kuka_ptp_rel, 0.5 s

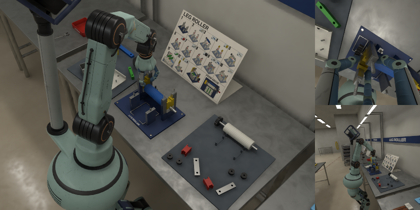R joints -23 6 121 -3 45 115, 340 154 987, 0 2 -100, 1 -100 -2, 39, tips 0 -29 146, 22 14 146, -23 14 146. Torso joints 257. Base. Camera -339 -729 2076, 43 50 -75, 76 -65 0

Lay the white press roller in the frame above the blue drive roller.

PTP_REL {A1 5.52, A2 -6.78, A3 -7.50, A4 -0.40, A5 14.53, A6 -15.22}
GRIP(73.9)
SET_thumb({thumb_x 0.0, thumb_y -17.0, thumb_z 1.0})
SET_index({index_x 16.0, index_y 8.1, index_z 0.5})
SET_middle({middle_x -15.7, middle_y 8.0, middle_z 0.4})
